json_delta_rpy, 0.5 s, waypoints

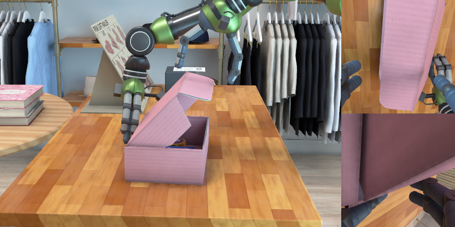R 525 -33 50, 2 74 -67, -21 66 72, 28, tips 0 -23 145, 12 23 147, -12 22 147. L 345 8 213, 26 -2 -97, 97 -3 26, 100, tips 0 59 146, 12 -58 147, -12 -58 147. Base. Camera 370 1125 422, 4 -96 -27, -100 -5 0

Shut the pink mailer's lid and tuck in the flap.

{"right": {"position": {"x": 0.5, "y": 0.0, "z": 0.6}, "rotation": {"roll": 0.1, "pitch": -0.4, "yaw": -0.3}, "grip": 0.23, "thumb": {"thumb_x": 0.0, "thumb_y": 0.1, "thumb_z": 0.0}, "index": {"index_x": 0.0, "index_y": -0.1, "index_z": 0.1}, "middle": {"middle_x": 0.0, "middle_y": -0.4, "middle_z": -0.1}}, "left": {"position": {"x": 0.7, "y": 0.2, "z": 1.5}, "rotation": {"roll": 0.1, "pitch": 0.6, "yaw": -0.1}, "thumb": {"thumb_x": 0.0, "thumb_y": -0.8, "thumb_z": -0.5}, "index": {"index_x": 0.0, "index_y": 0.7, "index_z": -0.1}, "middle": {"middle_x": 0.0, "middle_y": 0.3, "middle_z": 0.0}}, "base": {"forward": 0.3, "left": -0.1, "turn_left": 0.0}}
